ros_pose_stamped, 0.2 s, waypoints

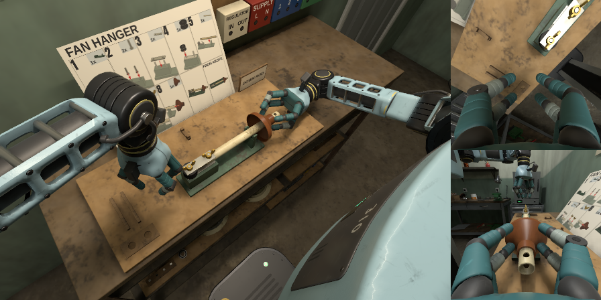R 409 -227 103, 3 100 0, 100 -3 0, 38, tips 18 -27 131, 19 27 131, -19 27 131, -19 -27 131. L 411 126 158, 0 0 -100, -81 -59 0, 30, tips 19 23 131, 19 -23 131, -19 -23 131, -19 23 131. Base. Camera 161 178 625, 39 -38 -84, -65 -76 5
right_pose: {position: {x: 0.4092, y: -0.2268, z: 0.1028}, orientation: {x: -0.507, y: -0.492, z: -0.508, w: 0.492}}
right_gripper: {position: 0.0377}
right_thumb: {thumb_x: 0.0184, thumb_y: -0.0270, thumb_z: 0.1313}
right_index: {index_x: 0.0186, index_y: 0.0269, index_z: 0.1311}
right_middle: {middle_x: -0.0186, middle_y: 0.0268, middle_z: 0.1307}
right_ring: {ring_x: -0.0186, ring_y: -0.0268, ring_z: 0.1311}
left_pose: {position: {x: 0.4112, y: 0.1259, z: 0.1580}, orientation: {x: 0.891, y: -0.454, z: 0.000, w: 0.000}}
left_gripper: {position: 0.0303}
left_thumb: {thumb_x: 0.0189, thumb_y: 0.0231, thumb_z: 0.1309}
left_index: {index_x: 0.0186, index_y: -0.0234, index_z: 0.1312}
left_middle: {middle_x: -0.0186, middle_y: -0.0228, middle_z: 0.1307}
left_ring: {ring_x: -0.0186, ring_y: 0.0228, ring_z: 0.1308}
base: {forward: 0.0000, left: 0.0000, turn_left: 0.000}

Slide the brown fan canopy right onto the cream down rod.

right_pose: {position: {x: 0.4083, y: -0.2375, z: 0.1031}, orientation: {x: -0.507, y: -0.492, z: -0.508, w: 0.492}}
right_gripper: {position: 0.0378}
right_thumb: {thumb_x: 0.0184, thumb_y: -0.0271, thumb_z: 0.1312}
right_index: {index_x: 0.0186, index_y: 0.0270, index_z: 0.1310}
right_middle: {middle_x: -0.0186, middle_y: 0.0265, middle_z: 0.1308}
right_ring: {ring_x: -0.0186, ring_y: -0.0265, ring_z: 0.1309}
left_pose: {position: {x: 0.4112, y: 0.1260, z: 0.1580}, orientation: {x: 0.891, y: -0.454, z: 0.000, w: 0.000}}
left_gripper: {position: 0.0301}
left_index: {index_x: 0.0186, index_y: -0.0236, index_z: 0.1307}
left_middle: {middle_x: -0.0186, middle_y: -0.0234, middle_z: 0.1304}
left_ring: {ring_x: -0.0186, ring_y: 0.0232, ring_z: 0.1309}
base: {forward: 0.0000, left: -0.0001, turn_left: 0.000}
